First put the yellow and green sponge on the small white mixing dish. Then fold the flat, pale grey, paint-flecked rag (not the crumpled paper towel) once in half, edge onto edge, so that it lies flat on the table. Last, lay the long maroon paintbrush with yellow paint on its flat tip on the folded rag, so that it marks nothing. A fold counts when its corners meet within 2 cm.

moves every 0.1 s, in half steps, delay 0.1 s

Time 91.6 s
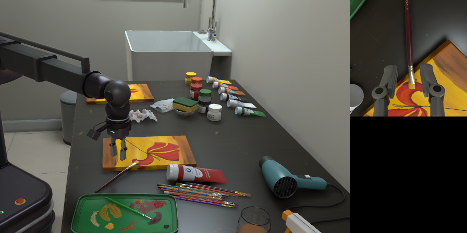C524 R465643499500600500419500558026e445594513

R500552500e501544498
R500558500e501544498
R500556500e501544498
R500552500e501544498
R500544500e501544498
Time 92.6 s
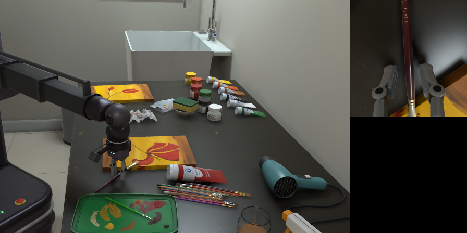C524 R465659499500600500419500558026e445610513

hold
hold
R500500500500500500495
hold
hold
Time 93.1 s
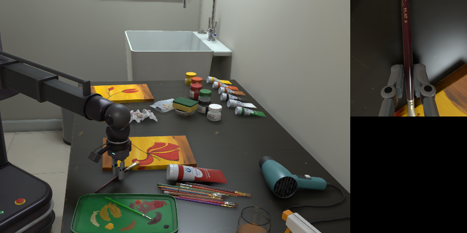C524 R465659499500600500419500558010e445610513

hold
R500500500500500500496
hold
hold
hold
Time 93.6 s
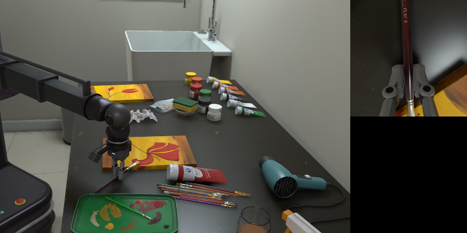C524 R465659499500600500419500558009e445610513

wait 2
R500496500
R500486500e501486498
R500470500e501470498
R500454500e501460498
R500444500e501454498
R500442500e501456498
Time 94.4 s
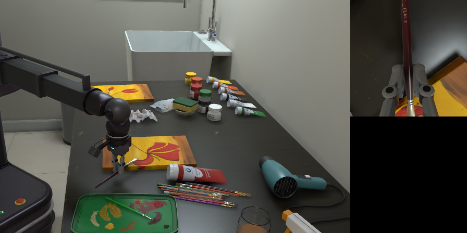C524 R465652499500600500419500558009e445602513

R500442500e501456498
R500448500e501456498
R500460500e501460498
R500478500e501480498
hold
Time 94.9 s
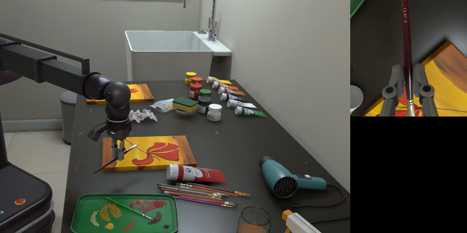C524 R465640499500600500419500558009e445591513

hold
R501502512500502500500
R503500526
R507500548500504500500
R511498568500508500500
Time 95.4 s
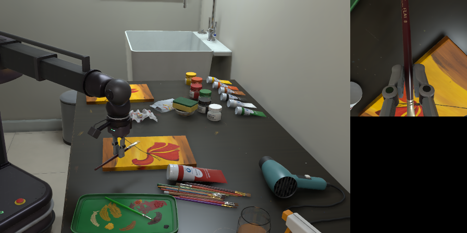C524 R466640503500600500419500559009e445592518

R513498589500510500500
R515500599500510500500
R515500604502510501500
R515500604502512501500
R516500602500512500500
